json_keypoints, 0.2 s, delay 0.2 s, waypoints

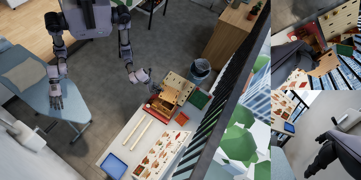R 418 -301 260, 39 -10 -91, 92 9 39, 96, tips 15 -12 123, 26 105 124, 5 106 125, -16 106 122, -40 102 103. L 461 444 226, 60 79 -11, 8 8 99, 2, tips 15 -45 122, 22 -62 125, 5 -63 123, -12 -43 56, -28 -41 50. Base. Camera 1077 -4 1381, -49 18 -85, 25 97 6
{"right": {"points": [371.2, -289.0, 369.8, 365.1, -306.2, 237.7, 471.6, -295.8, 282.5], "thumb": [15.0, -12.1, 123.1], "index": [25.9, 105.5, 124.4], "middle": [5.0, 106.4, 125.3], "ring": [-16.1, 106.2, 121.7], "little": [-39.7, 102.1, 103.2]}, "left": {"points": [388.7, 349.2, 239.8, 461.6, 445.1, 237.5, 459.9, 443.3, 215.2], "thumb": [15.4, -45.0, 122.4], "index": [21.8, -62.4, 124.8], "middle": [5.0, -62.5, 123.5], "ring": [-11.8, -42.8, 55.7], "little": [-27.9, -40.6, 50.5]}, "base": [0.0, 0.0, 0.000]}

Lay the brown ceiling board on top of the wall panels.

{"right": {"points": [371.1, -289.0, 369.6, 365.1, -306.2, 237.6, 471.6, -295.9, 282.3], "thumb": [15.0, -12.0, 123.1], "index": [25.9, 105.4, 124.4], "middle": [5.0, 106.3, 125.3], "ring": [-16.1, 106.2, 121.8], "little": [-39.7, 102.0, 103.2]}, "left": {"points": [400.5, 368.9, 206.9, 490.7, 448.4, 200.6, 488.6, 446.7, 180.8], "thumb": [19.7, -68.1, 110.4], "index": [20.9, -47.6, 119.0], "middle": [5.0, -53.4, 119.6], "ring": [-11.6, -42.0, 55.7], "little": [-27.6, -40.7, 50.4]}, "base": [0.1, 0.0, 0.000]}
